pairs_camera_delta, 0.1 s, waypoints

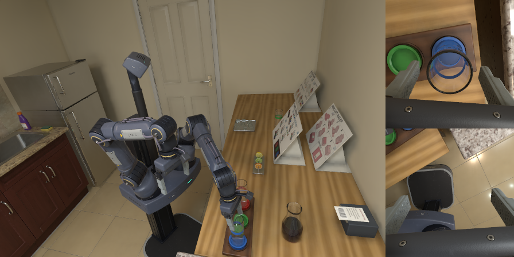R -63 193 829, 14 87 48, -64 45 -62, 110. L 185 386 957, 29 88 38, -51 48 -72, 80. Base. Camera 991, -13 -87 -48

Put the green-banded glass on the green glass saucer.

R: position x=+0 y=+0 z=+0 | L: position x=-10 y=-53 z=-27 rotation rx=+0.1 ry=-0.4 rz=-0.2
